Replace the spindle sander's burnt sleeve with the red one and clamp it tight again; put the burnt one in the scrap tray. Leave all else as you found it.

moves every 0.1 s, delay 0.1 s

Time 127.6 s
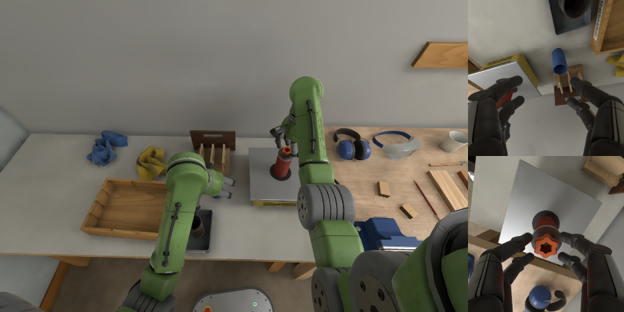C553 R549654372500600500451500587039t518472647i518527646m482527646r482472646e548608297 L486649334515590542406500534072t519544646i518456646m482456646r482544646e455640250

R499499499500445500500
R499499499500444500500
R500499499500444500500
R500499499500445500500
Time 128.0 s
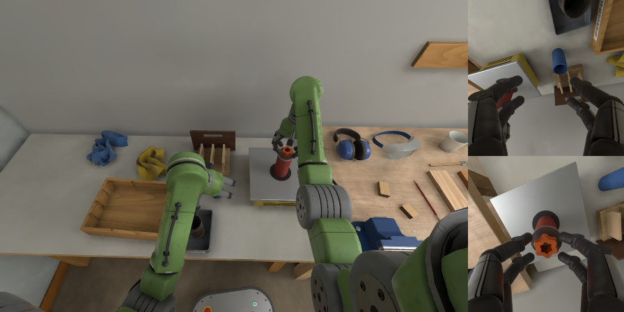C553 R549653372499600500403500524039t518472647i518527646m482527646r482472646e548611298 L486649334515590542406500534072t519544646i518456646m482456646r482544646e455640250

R499500498500445500500e499501500
R499499498500444500500
R500499498501444500500e500499500
R500499499501445500500 Le502505505
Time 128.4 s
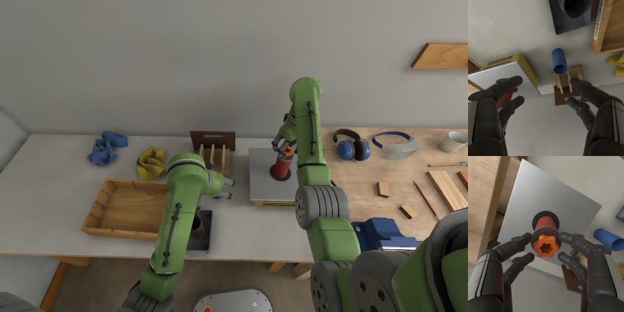C553 R549654372500600499415499447039t518472647i518527646m482527646r482472646e548613298 L486650334515590542406500534072t519544646i518456646m482456646r482544646e455640250

R500499499500445500500e499499500
R499500499500445499500
R499498499501445500500e499497500
R499500498500444500500e500499499 Le501503503
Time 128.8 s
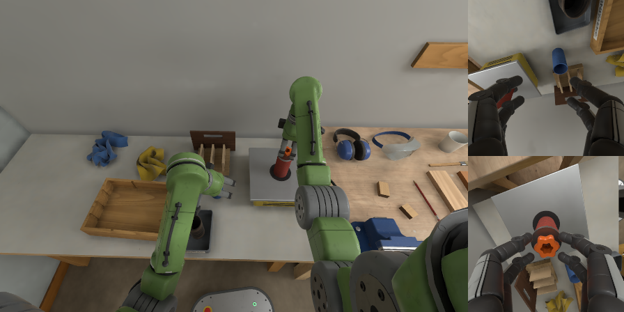C553 R549654372500600500479500402039t518472647i518527646m482527646r482472646e548613298 L486650334515590542406500534072t519544646i518456646m482456646r482544646e455641250

R500498499500454500500
R500500498500476500500
R500498499501493500500
hold
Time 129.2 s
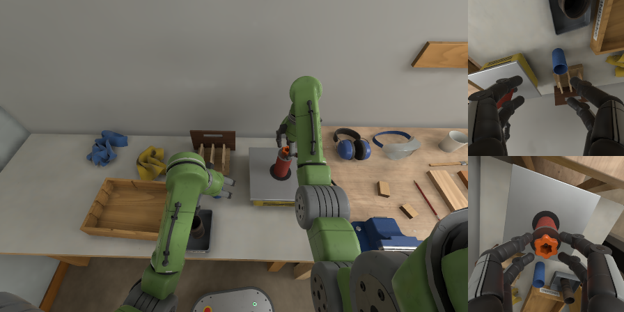C553 R549653372500600500530500405039t518472647i518527646m482527646r482472646e548612298 L486649334515590542406500534072t519544646i518456646m482456646r482544646e455641251

hold
Rt500505500i500496500m500496500r500505500
hold
R499500499t500505500m500496500
Rt500505500i500496500m500496500r500505500
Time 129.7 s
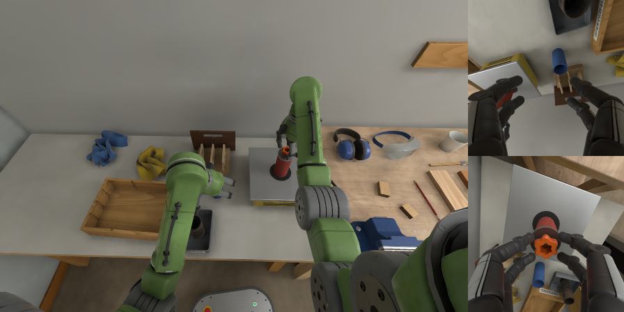C553 R549653372500600500530500405033t518476647i518525646m482525646r482475646e548613298 L486649334515590542406500534072t519544646i518456646m482456646r482544646e455641251

Rt500505500i500496500m500496500r500505500
Rt500505500m500496500
Rt500505500i500496500m500496500r500505500
Rt500505500i500496500m500496500r500505500
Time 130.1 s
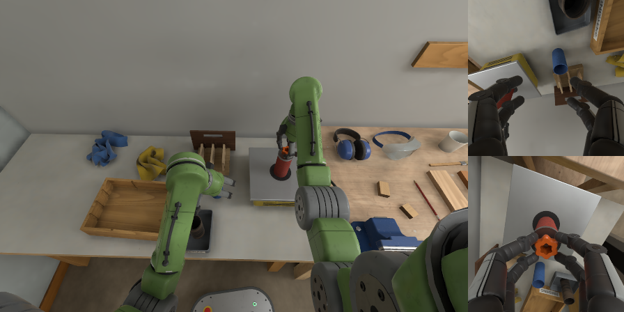C553 R549654372500600500530500405023t518482647i518521646m482521646r482480646e548613298 L486649334515590542406500534072t519544646i518456646m482456646r482544646e455641251

R500499498500510500500t500500499m500496500r500502500
R500499498500530500500t500500499i500499500m500501500r500499500
R500499498500547500500t500513495i500485495m500484494r500516494
R500499499500554500500t500526488i500470485m500468484r500533483
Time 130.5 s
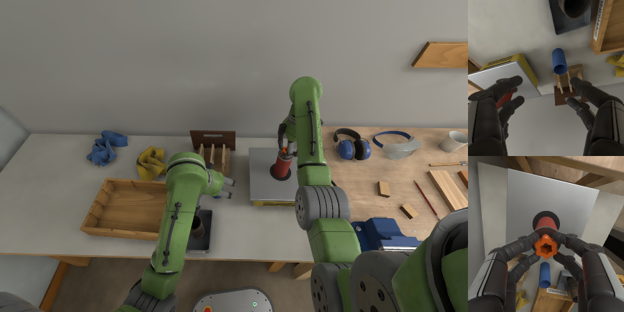C553 R549654372500600500512500401020t518482647i518518646m482519647r482482647e548612298 L486649334515590542406500534072t519544646i518456646m482456646r482544646e455641251

R500499499500555500500t500535480i500458472m500455471r500544470e500492500
R499499498500554500500r500542472
R499498498500554500500
R499498499500555500500t499531482
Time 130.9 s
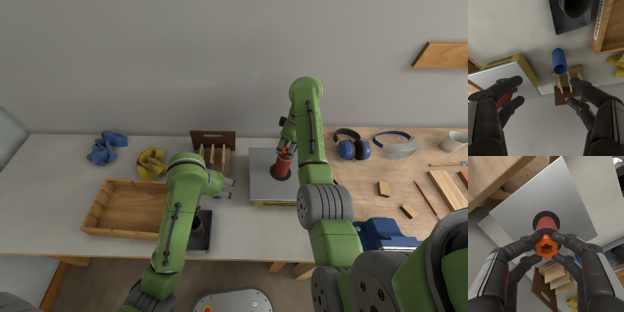C553 R549654372500600500438500421014t519486646i518516645m482518646r482486645e548609297 L486649334515590542406500534072t519544646i518456646m482456646r482544646e455641251

R499498499500555500500m500457472
R499498499500554500500
R499498499500554500500e500492500
R499498499500555500500
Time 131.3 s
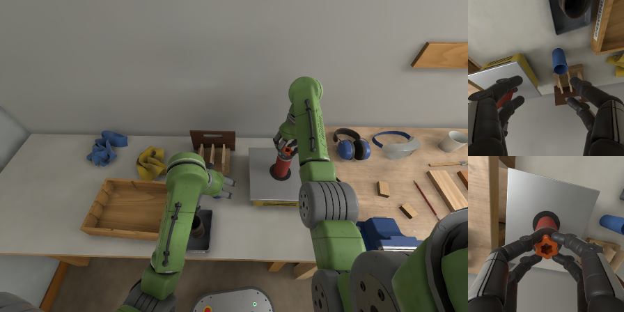C553 R549654372500600499401500488014t519486646i518516645m482517646r482486645e548604296 L486649334515590542406500534072t519544646i518456646m482456646r482544646e455641251

R499498500500555500500
R500498500500554500500
R500498500500554500500
R500498500501555500500
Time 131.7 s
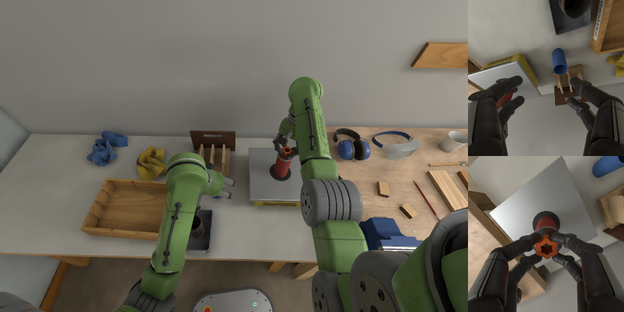C553 R549654372500600499422500562014t519486646i518516645m482517646r482486645e548601296 L486650334515590542406500534072t519544646i518456646m482456646r482544646e455641251

R500498500501555500500e500492500
R500498500500554500500e500498501
R500498500500554500500
R501498500500554500500e500501501 Le500500501
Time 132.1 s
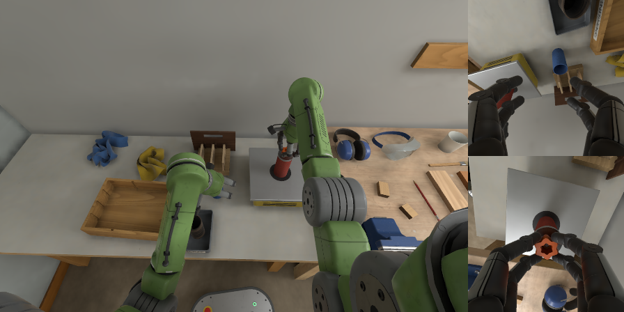C553 R549655372500600500489500599014t519486646i518516645m482517646r482485645e548598295 L486650334515590542406500534072t519544646i518456646m482456646r482544646e455641251

R501498500500555500500
R501498500500555500500e500502501 Le500499500
R501498500500555500500
R501498499501554500500e500502501 Le500499500
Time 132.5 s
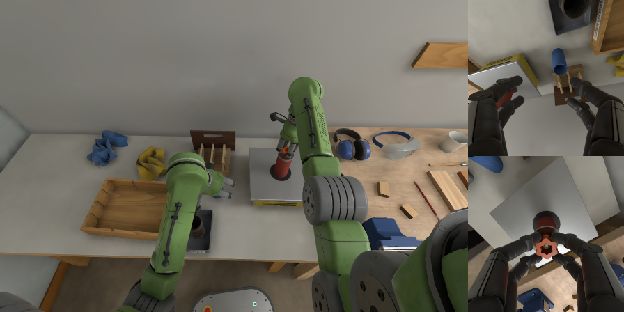C553 R549654372500600500563500578014t519486646i518516645m482517646r482485646e549597295 L486649334515590542406500534072t519544646i518456646m482456646r482544646e455641251

R501498499500554499500e500501501
R501498499500555499500e500501502
R501498499500555500500
R501498498500555500500e500499501 Le500499501
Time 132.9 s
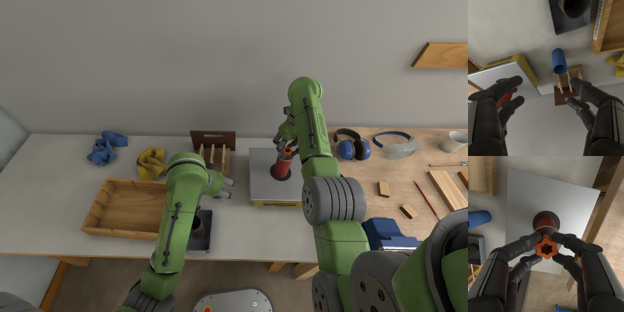C553 R549654372500600500599500511014t519486646i518515645m482518646r482486645e548598295 L486650334515590542406500534072t519544646i518456646m482456646r482544646e455640250

R501498498500545500500i501460474m501457472r501540473
R501498498500525499500
Rt497519487i500464475m500458473r500542472
hold
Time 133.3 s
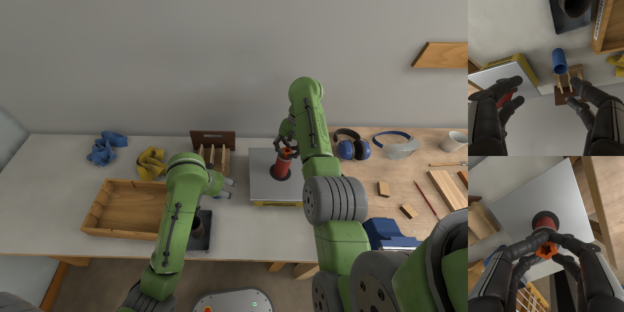C553 R549654372500600500589500454000t521497642i518512644m482516645r482484646e548597295 L486650334515590542406500534072t519544646i518456646m482456646r482544646e455640250

R499497499501501500500r500543472
Rt498515490i500467479m500462477r500539476
Rt498498499i500487493m500482491r500519491
Rt498473505i500517502m500512501r500488501
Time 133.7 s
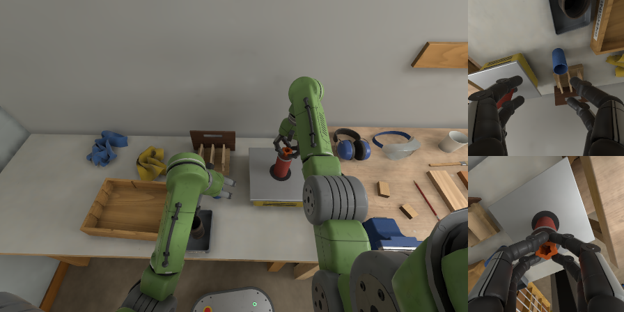C553 R549654372500600499589500453000t521497642i518512644m482516645r482484646e548597295 L486650334515590542406500534072t519544646i518456646m482456646r482544646e455640250

Rt498467505i500530502m500525501r500475501
Rt497462504i500535502m500529501r500472500
Rt498474500i500522501m500521500
R499500498t499490500i500508500m500508500r500492500
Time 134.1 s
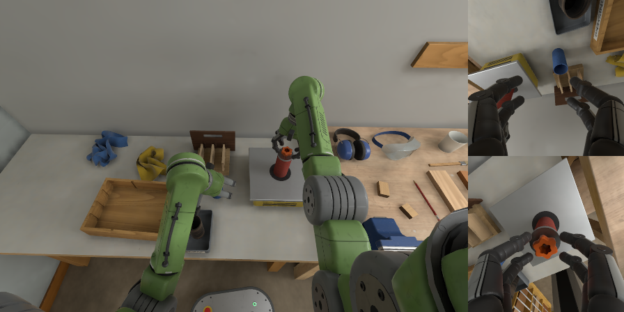C553 R549654372500600500588500453053t519466647i518535647m482535647r482465647e548597295 L486650334515590542406500534072t519544646i518456646m482456646r482544646e455640250

Rt500499500m500501500r500499500
R500495499t500504500i500499500m500499500r500502500
R500484499t500503500i500499500r500502500
R502475497m500499500
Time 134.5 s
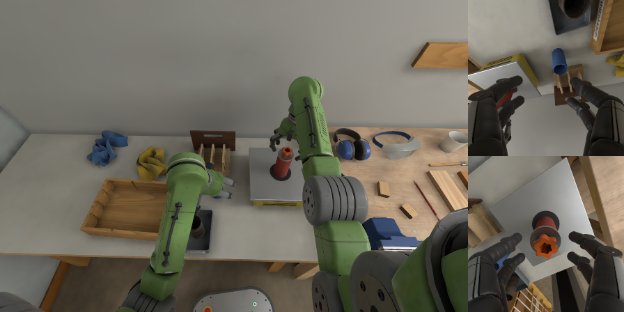C553 R549653372500600500588500452070t519456646i518543647m482543647r482457646e548596295 L486650334515590542406500534072t519544646i518456646m482456646r482544646e455640250

R506471493501498499500
R514476487503495498500
R522486481506491496500e503498490 Le501503504
R529495476508488495500
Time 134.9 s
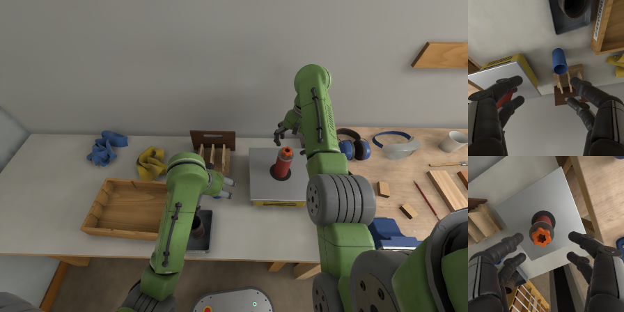C553 R552643370501600503589500455068t518458646i518543647m482542646r482458646e549592292 L486650334515590542406500534072t519544646i518456646m482456646r482544646e455640250

R533498474510487494500e506551470 Le501500502
R534500472509487494500
R534500473508487494500
R532499474508487494500
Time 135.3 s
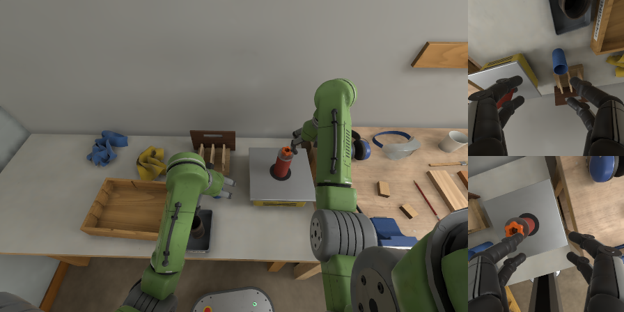C553 R565641361507598517596498472068t518458646i518543647m482542646r482458646e551607279 L486649334515590541406500534072t519544646i518456646m482456646r482544646e455641251

R529500476508488495500
R525500480506491495500
R520500484505493496500
R514499489503495497500
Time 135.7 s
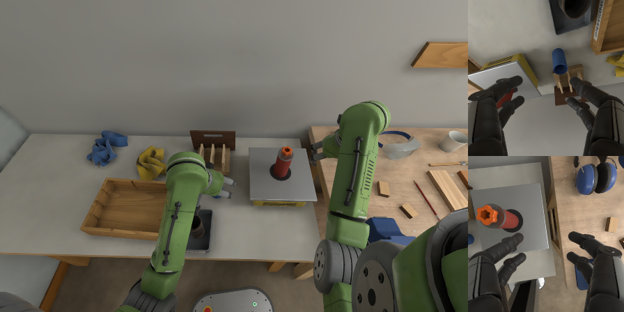C553 R578641352510595529599493488068t518458646i518543647m482542646r482458646e552614266 L486649334515590542406500534072t519544646i518456646m482456646r482544646e455641251

R506500494
hold
R499499499500500500500
hold
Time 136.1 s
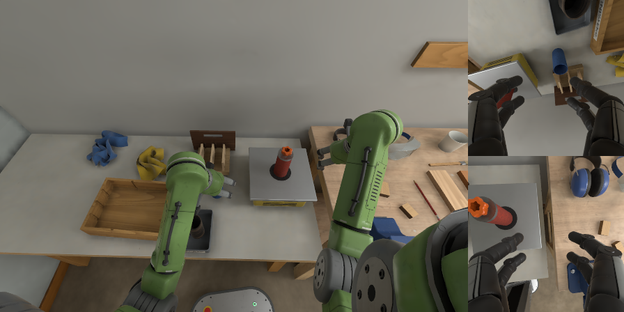C553 R582641349511594532599491492068t518458646i518543647m482542646r482458646e552616263 L486649334515590542406500534072t519544646i518456646m482456646r482544646e455641251

hold
hold
hold
hold
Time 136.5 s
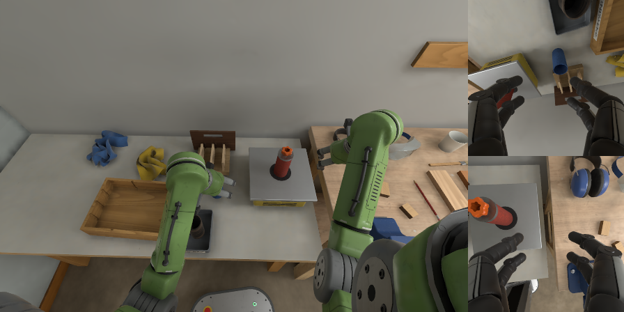C553 R582641349511594533599491492068t518458646i518543647m482542646r482458646e552616263 L486649334515590542406500534072t519544646i518456646m482456646r482544646e455641251

hold
hold
hold
hold
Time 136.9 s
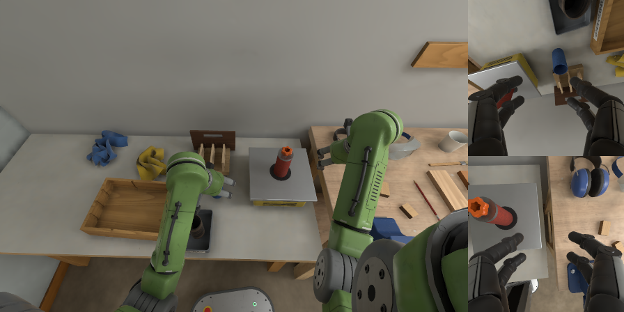C553 R582641349511594532599491492068t518458646i518543647m482542646r482458646e552616263 L486649334515590542406500534072t519544646i518456646m482456646r482544646e455641251

done
